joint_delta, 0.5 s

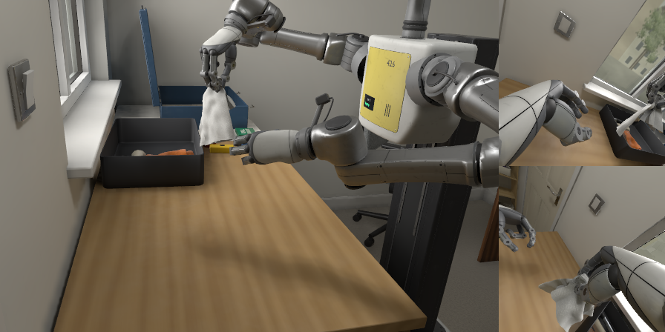R joints 90 44 -62 116 70 -81 62, 609 22 362, 0 -1 -100, 87 50 -1, 1, tips 18 45 132, 25 64 136, 8 62 134, -11 47 60. L joints 27 85 -49 126 3 -8 147, 573 221 261, 15 -90 -41, -99 -16 0, 27, tips 15 -29 135, 26 -73 135, 7 -73 135, -11 -43 71. Torso joints 696. Base. Camera 791 1065 551, -24 -90 -36, -97 23 5

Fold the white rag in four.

R488519530492562548354499t502520491i498486495m499488494r500500500 L553492449466522556478499t500500500i500500500m500500500r500500500
